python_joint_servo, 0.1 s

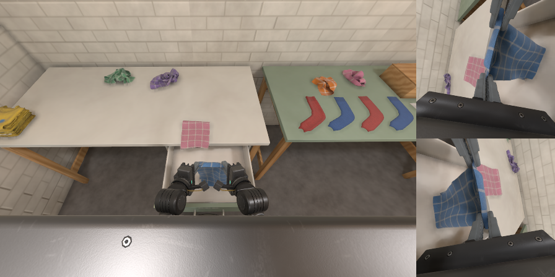R joints -19 9 -43 128 32 -47 -96, 379 -69 914, 78 31 -54, 57 1 82, 11. L joints -13 10 -54 127 46 -46 -100, 377 50 914, 78 -30 -54, -57 0 -82, 4. Torso joints 845. Base. Head 0 57. Camera 120 0 1528, 54 0 -84, 0 -100 0
right.servo_j([-0.324, 0.161, -0.753, 2.240, 0.567, -0.814, -1.678])
right.gripper.move(0.011)
left.servo_j([-0.233, 0.178, -0.935, 2.213, 0.802, -0.801, -1.742])
left.gripper.move(0.004)
torso.move(0.845)
base.move(0.000, 0.000, 0.000)
head.move(0.002, 0.999)

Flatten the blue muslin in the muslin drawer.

right.servo_j([-0.360, 0.174, -0.766, 2.302, 0.567, -0.794, -1.705])
right.gripper.move(0.007)
left.servo_j([-0.261, 0.192, -0.949, 2.275, 0.803, -0.782, -1.785])
left.gripper.move(0.006)
